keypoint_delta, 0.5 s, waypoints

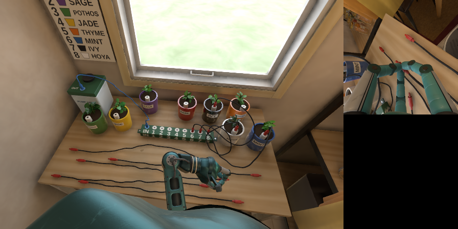R 207 691 215, 69 72 -9, -72 69 1, 3, tips 0 -6 146, 9 5 150, -11 6 150. Base. Head 41 52. Camera 764, 0 78 62, 100 0 0

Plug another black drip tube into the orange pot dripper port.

R470397504513487494484509468t500500500i467481469m532481472 B500500500
